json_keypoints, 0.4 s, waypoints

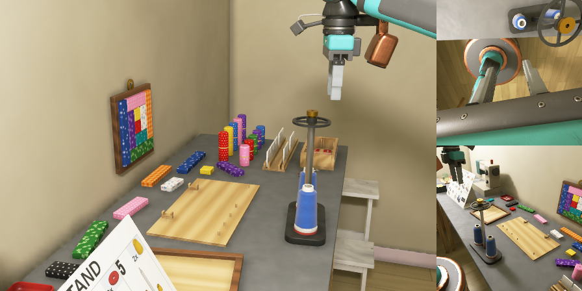R 377 -69 379, 0 0 -100, 48 -88 0, 44. Base. Camera 30 867 572, 54 -78 -31, -82 -57 0
{"arm": {"points": [377.2, -68.4, 498.6, 361.8, -40.3, 378.6, 392.4, -96.7, 378.6]}, "base": [0.0, 0.0, 0.000]}

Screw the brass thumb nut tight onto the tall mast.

{"done": true}
